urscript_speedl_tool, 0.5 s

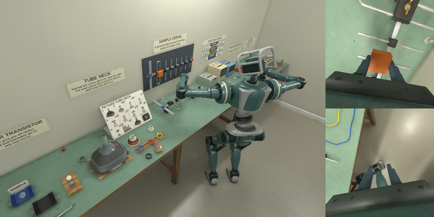R 982 928 1566, 0 100 0, 97 0 -26, 40. L 211 968 1526, 1 100 1, -70 0 71, 49. Base. Camera 1113, 1 60 80, 100 -1 0

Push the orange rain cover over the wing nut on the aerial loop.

speedl(in_tool([0.000, 0.000, 0.000, 0.00, 0.00, 0.00]), a=5) # right
rq_move(162) # right
speedl(in_tool([0.217, 0.052, -0.007, -0.01, 0.00, 0.08]), a=5) # left
rq_move(162) # left
set_base([0.000, 0.000, 0.000])
